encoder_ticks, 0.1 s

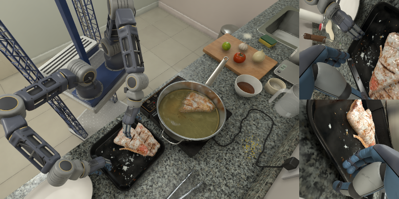R joints -83 -72 -105 96 -31 59 -106, 567 -454 1055, 29 -6 -95, 22 97 0, 27, tips 13 19 104, 18 59 105, 3 59 105, -10 59 102. L joints -21 24 20 104 38 23 -95, 604 -243 1180, 31 -2 -95, 6 100 0, 81, tips 13 10 103, 18 -89 104, 3 -89 105, -11 -90 102. Torso joints 671. Camera 830 -490 1898, -28 48 -83, 86 51 1
1104,1234,855,3144,1695,2720,843,27,13,19,104,18,59,105,3,59,105,-10,59,102,1812,2324,2276,3235,2480,2305,971,81,13,10,103,18,-89,104,3,-89,105,-11,-90,102,671

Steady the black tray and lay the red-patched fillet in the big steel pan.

1104,1235,855,3143,1695,2720,843,19,13,23,104,18,56,105,3,55,105,-10,53,102,1815,2344,2285,3232,2484,2288,959,81,13,10,103,18,-89,104,3,-89,105,-11,-90,102,671
